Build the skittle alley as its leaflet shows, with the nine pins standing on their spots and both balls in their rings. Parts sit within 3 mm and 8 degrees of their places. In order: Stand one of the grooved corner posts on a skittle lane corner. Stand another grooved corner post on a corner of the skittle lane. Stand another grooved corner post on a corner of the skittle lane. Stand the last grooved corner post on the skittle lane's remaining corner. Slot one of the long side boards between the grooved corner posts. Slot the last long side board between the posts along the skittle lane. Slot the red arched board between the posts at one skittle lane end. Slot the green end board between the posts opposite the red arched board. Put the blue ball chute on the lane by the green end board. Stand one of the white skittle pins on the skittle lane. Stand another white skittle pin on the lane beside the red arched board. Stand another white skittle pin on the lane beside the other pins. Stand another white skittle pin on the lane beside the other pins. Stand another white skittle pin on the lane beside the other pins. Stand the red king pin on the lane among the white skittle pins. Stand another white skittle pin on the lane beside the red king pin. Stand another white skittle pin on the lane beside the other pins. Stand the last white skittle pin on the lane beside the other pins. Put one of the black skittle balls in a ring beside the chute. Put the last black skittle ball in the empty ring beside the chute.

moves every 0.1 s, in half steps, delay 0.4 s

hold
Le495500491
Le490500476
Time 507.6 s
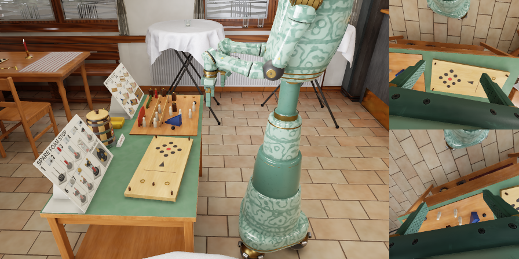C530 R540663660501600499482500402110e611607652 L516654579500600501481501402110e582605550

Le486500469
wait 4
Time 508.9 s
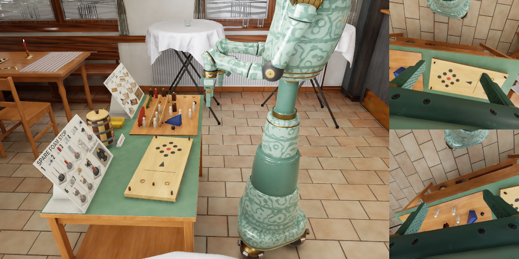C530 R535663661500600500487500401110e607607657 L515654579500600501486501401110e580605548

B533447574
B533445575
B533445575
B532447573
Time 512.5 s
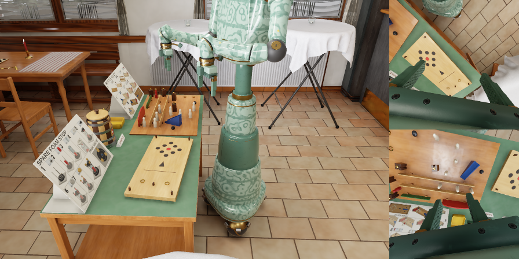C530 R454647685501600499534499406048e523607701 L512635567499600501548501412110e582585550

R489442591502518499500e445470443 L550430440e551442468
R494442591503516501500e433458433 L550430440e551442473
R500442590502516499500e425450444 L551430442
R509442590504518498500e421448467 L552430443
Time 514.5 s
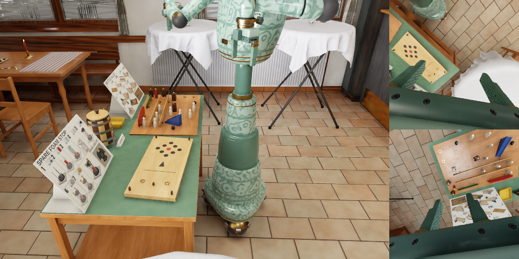C530 R454603753500600500489500401048e475577691 L545589528500600501548501412110e617541532

R503528501e495520496 L500528500e502524499
R501534502e495528496 L501534502e502532499
R500540500e495532496 L501540502e502536499
R500546500e497536495 L500544500e502540499
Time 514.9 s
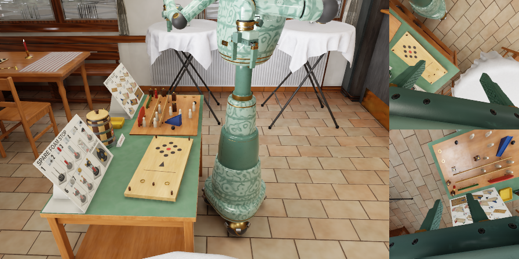C530 R454606753500600500489500401048e475578690 L545592528500600501548501412110e617542532

R500550500e500540496 L500550500e502540499
R500550500e501542497 L502550499e502540499
R500542500e498538496 L502542499e500540500
R502540499e496536497 L501540502e500540500
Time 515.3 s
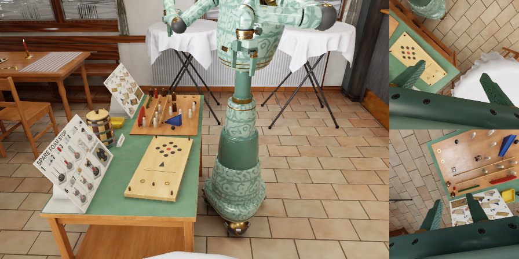C530 R454614753500600500489500401048e474584689 L545600529500600501548501412110e618549532

R500540500e496536497 L501540502e500540500
R501540502e496536497 L500540500e500538500
R501542502e496536497 L500542500e500538500
R500540500e496536497 L500538500e500538500
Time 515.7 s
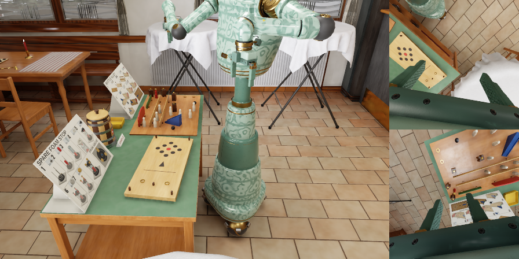C530 R454625753500600500489500401048e474593688 L545610528500600501548501412110e618558532

R500540500e496538497 L501540502e500538500
R500542500e496540497 L501544502e500540500
R500540500e495538498 L500540500e500542500
R500542500e496538497 L500540500e500542500
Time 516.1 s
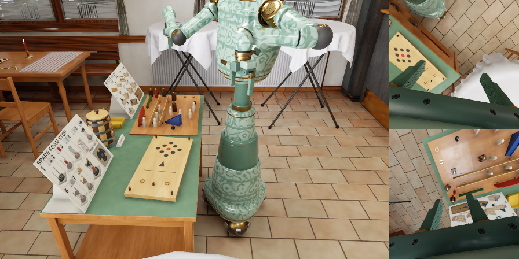C530 R454634753500600500489500401048e473601688 L545620528500600501548501412110e618567532

R501540502e496538497 L500540500e500538500
R503540501e495538498 L500540500e500538500
R501542502e495540498 L500542500e500540500
R500542500e495538498 L501542502e500540500
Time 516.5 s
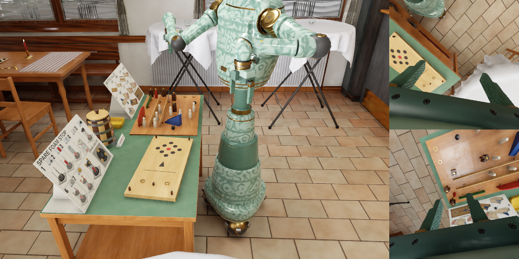C530 R454643753500600500489500401048e472609687 L545629528500600501548501412110e618576532

R500542500e496538497 L501544502e500538500
R500542500e496538497 L502542499e500536500
R500538500e495536498 L502538499e499536498
R500538500e494536497 L500538500e499536498
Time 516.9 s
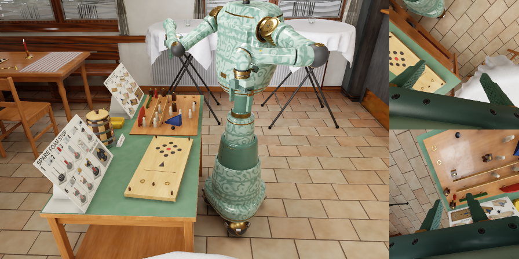C530 R454653753500600500489500401048e471618687 L545638528500600501548501412110e618584531

R500538500e494536497 L500538500e499536498
R500538500e494536497 L500536500e499536498
R501540502e495538498 L501540502e499536498
R501540502e495538498 L501540502e499534498
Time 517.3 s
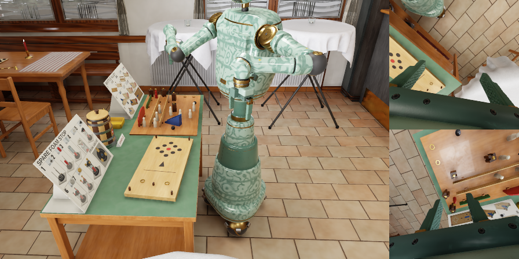C530 R454662753500600500489500401048e470626686 L545647528500600501548501412110e618592531

R500536500e492536497 L500536500e499532498
R502538499e491536496 L500538500e499534498
R502540499e492538497 L500542500e499536498
R500540500e492538497 L500540500e499534498
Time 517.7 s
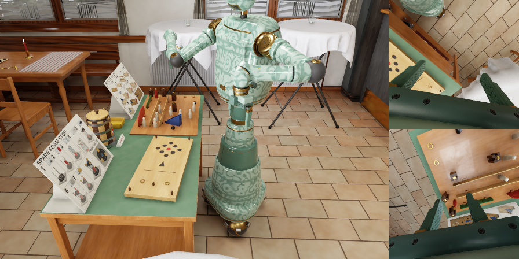C530 R454671753500600500489500401048e469634686 L545656529500600501548501412110e618600531

R500542500e492538497 L500542500e499532498
R501540502e492538497 L501540502e499532498
R501540502e490536498 L503538501e499530498
R500540500e489536497 L503538501e499530498
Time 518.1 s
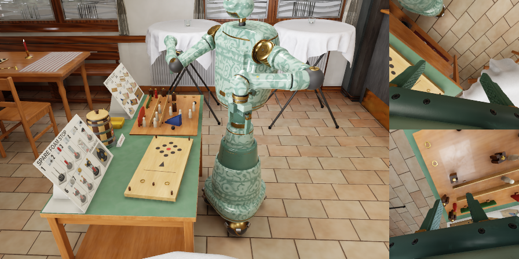C530 R454679753500600500489500401048e467642685 L545665528500600501548501412110e618608531

R500538500e489538497 L500538500e499530498
R500540500e489538497 L500540500e497530499
R500542500e487538498 L500542500e499530498
R501538502e486536499 L500538500e499528498
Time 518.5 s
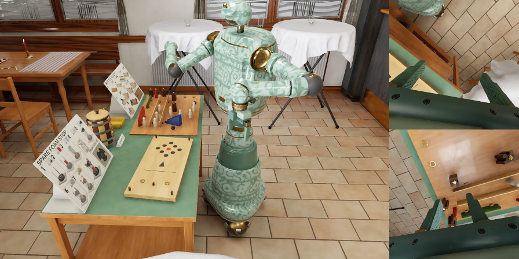C530 R454688753500600500489500401048e465651685 L545674528500600501548501412110e618615530

R501532502e484532499 L501532502e499524498
R502526499e483526498 L503526501e500518500
R502520499e487516498 L500520500
R500514500e492506497 L500514500
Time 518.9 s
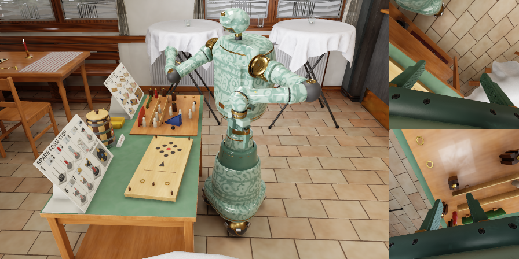C530 R454697753500600500489500401048e462659684 L545683528500600501548501412110e618621530

hold
hold
hold
hold
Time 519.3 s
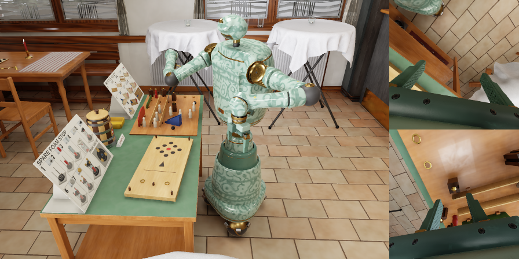C530 R454702753500600500489500401048e459665684 L545688528500600501548501412110e617626530

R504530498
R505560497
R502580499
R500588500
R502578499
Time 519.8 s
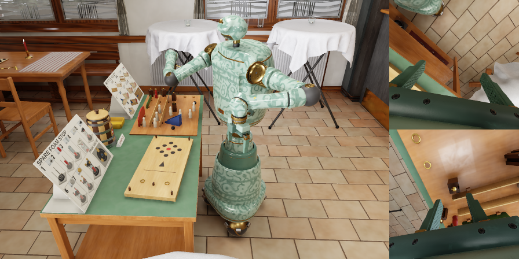C530 R454703753500600500489500401048e459665683 L545689528500600501548501412110e617626530

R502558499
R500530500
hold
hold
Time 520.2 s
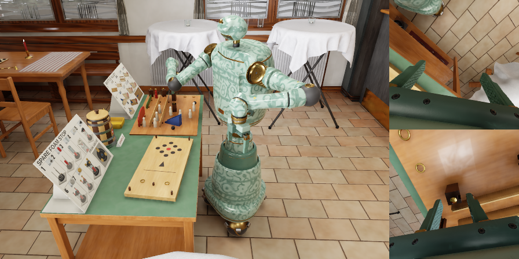C530 R455719753501600500489500401048e464674682 L545689528500600501548501412110e617626530

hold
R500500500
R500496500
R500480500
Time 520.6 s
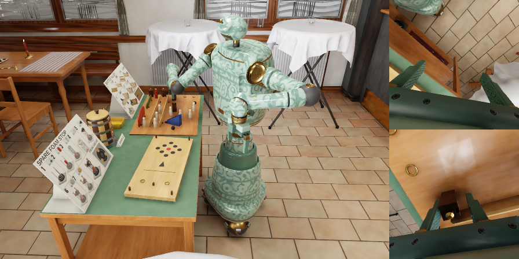C530 R455727753500600500489500401048e468678682 L545689528500600501548501412110e617626530

R500462500
R500448500
R503444501
R503456501
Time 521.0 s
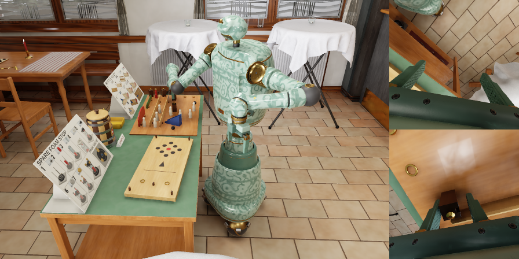C530 R455727753500600500489500401048e468678682 L545689528500600501548501412110e617626530

R501474502498498501500
R501488502
R500496500
hold
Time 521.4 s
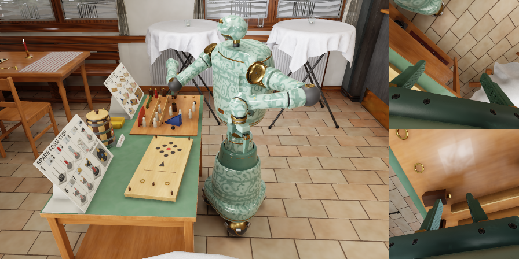C530 R455716753500600500489500401048e463672682 L545689528500600501548501412110e617626530

hold
R502498504503492496500
R501496506505484493500
R502496508507478492500
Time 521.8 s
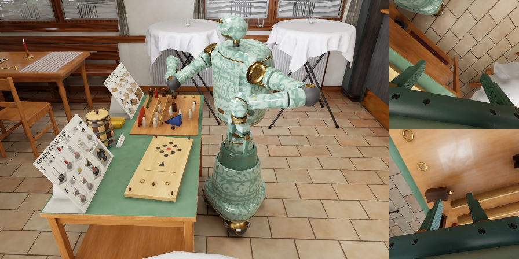C530 R455713753500600500490499401048e462670682 L545689528500600501548501412110e617626530

R503494510509474491500
R504492512510470488500
R502492512510468488500
R503492514510468488500
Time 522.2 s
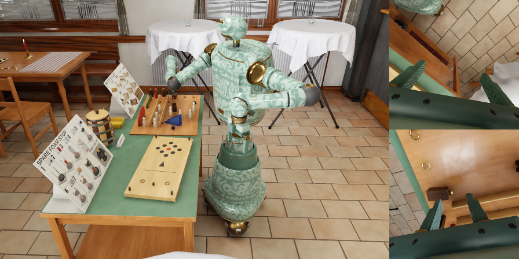C530 R455712754503600502498502400048e463671682 L545689528500600501548501412110e617626530

R503492514510468488500
R502492512510468488500
R502492512509468486500
R502492512509468486500
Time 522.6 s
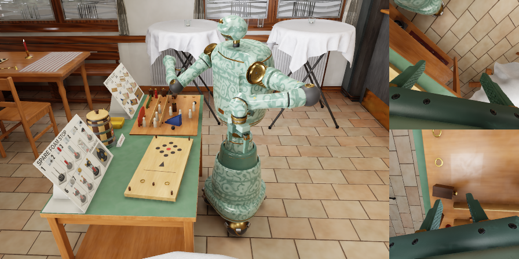C530 R455711756510599511521508403048e466676683 L545689528500600501548501412110e617626530

R500492513510468488500
R500492513510468488500
R500492513510468488500e526532516
R500492513508468489500
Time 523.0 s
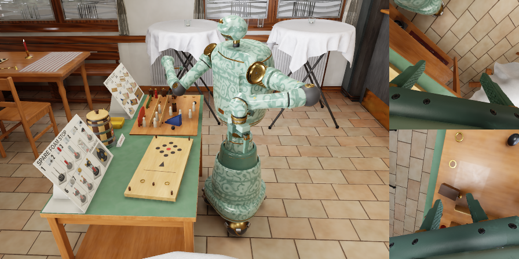C530 R456709759516596521546511412048e470681684 L545689528500600501548501412110e617626530

R501492515508468489500
R501492515510468488500
R500492513510468488500
R499490512510468488500
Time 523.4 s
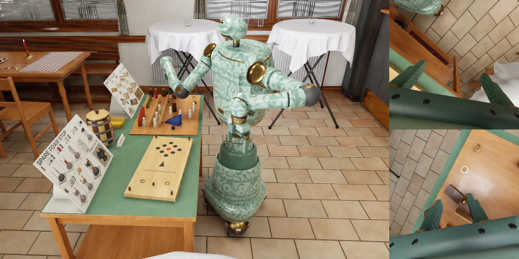C530 R456707762519593532567512427048e475687687 L545689528500600501548501412110e617626530

R500490513510468488500
R500490513510470488500
R499492514510470488500
R498492513508470489500
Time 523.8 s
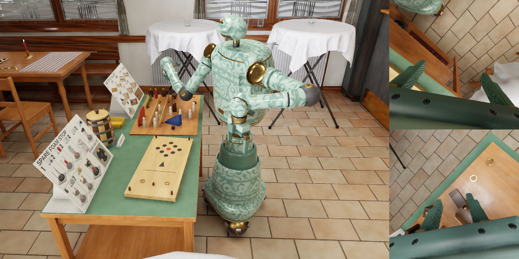C530 R456705765518589543584509446048e480693690 L545689528500600501548501412110e617626530

R498492510507474492500
R499494507506480495500
R500496504504486495500
hold
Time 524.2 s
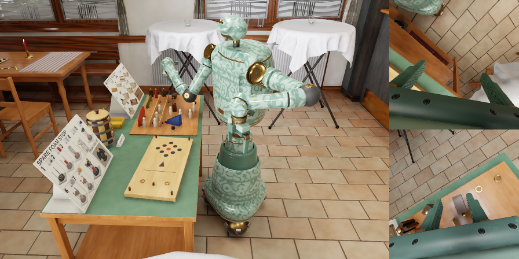C530 R455704767515584553595504468048e486698694 L545689528500600501548501412110e617626530

R501500502
hold
hold
hold
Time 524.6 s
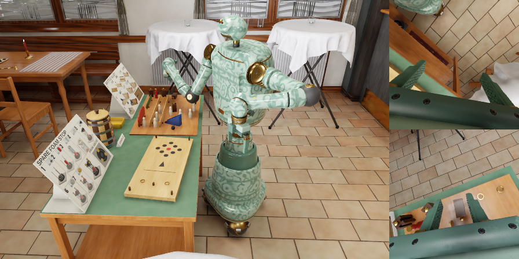C530 R455702769511581557598500481048e491701697 L545689528500600501548501412110e617626530

Re488490477
Re472476451
Re464466440
Re460460437
Re458452438
R500498500502500499500e458444441
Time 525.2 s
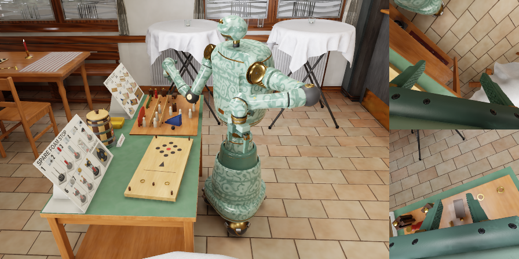C530 R455703769511581557598500481048e490700695 L545689529500600501548501412110e617626530

R500498500e457436444
Re457428448
Re455420454
Re456414460
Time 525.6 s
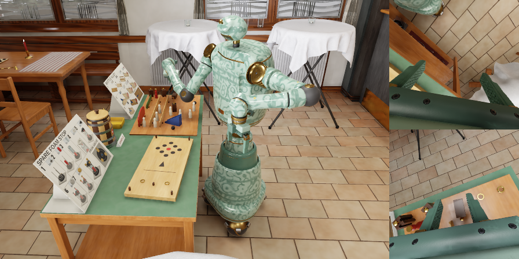C530 R455703769511582557598500481048e481691682 L545689528500600501548501412110e617626530

R502500499e462420470
Re478450484
hold
hold
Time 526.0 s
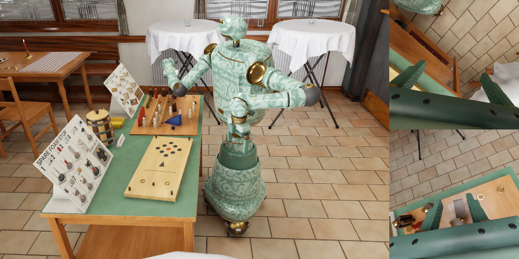C530 R455702769511581557598500481048e471675671 L545689528500600501548501412110e617626530

R500502500
R500520500
R500544500
R501570502
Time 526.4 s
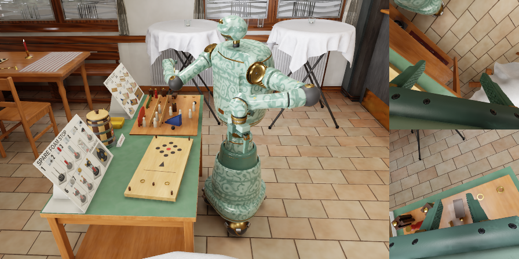C530 R455702769511581558598500481048e466665667 L545689528500600501548501412110e617626530

R498586501
R500588500
R500578500
R500560500
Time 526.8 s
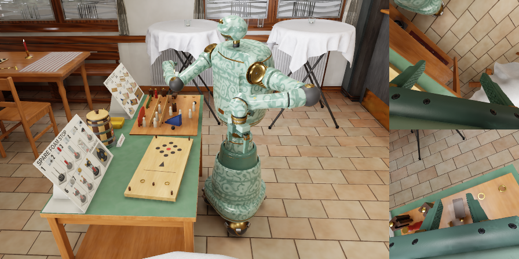C530 R455707769511581558598500481048e468667667 L545689528500600501548501412110e617626530

R500542500
R500522500
hold
R502500499499500498497
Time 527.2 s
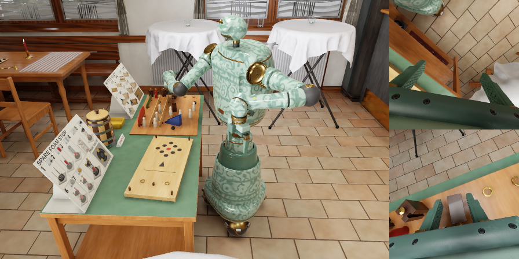C530 R455726769511581558598500481048e473676669 L545689528500600501548501412110e617626530

hold
R500500500
hold
hold
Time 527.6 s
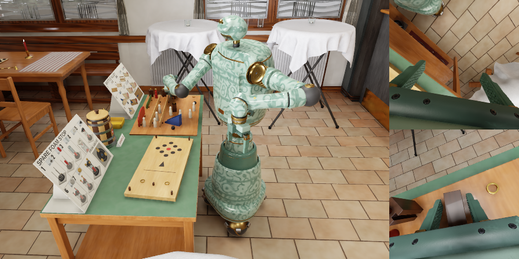C530 R455731769511581558598500481048e475679670 L545689528500600501548501412110e617626530

R500500500500500500460
R500500500500500500460
R500500500500500500490
R500500500500500500490
R500486500500500500490e492488497
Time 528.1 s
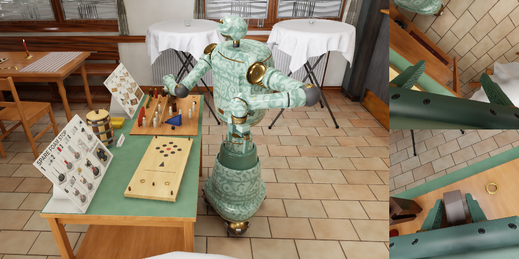C530 R455731769512581558598499481031e475679670 L545689528500600501548501412110e617626530

R500464500
R501434502
R501410502501500502500
R501400502499500503500
R503406501498500501500
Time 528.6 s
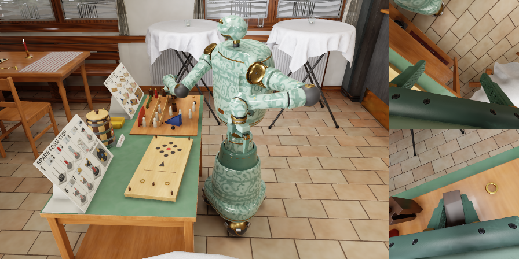C530 R455730769512581558598499481029e474678670 L545689528500600501548501412110e617626530

R506430499490502503500
R507464496478508509500
R508490494469510514500
R510500493468510517500e453436539
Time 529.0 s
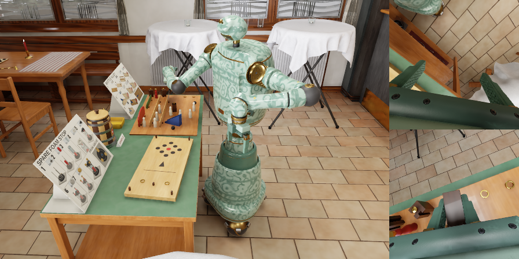C530 R455713769510581557598501481029e469670668 L545689528500600501548501412110e617626530

R511502490466510518500
R510502488465508516500
R509502491467508515500
R508500494467510515500
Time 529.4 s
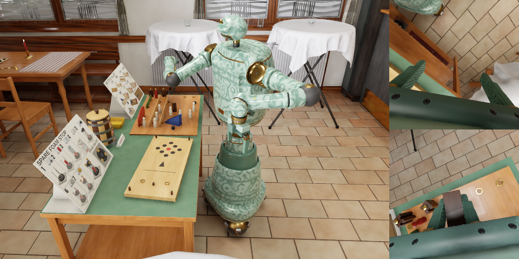C530 R456703768507589545597504477029e461659672 L545689528500600501548501412110e617626530

R509500491465510516500
R509500491465510516500
R509498491468508517500
R509498491468508517500
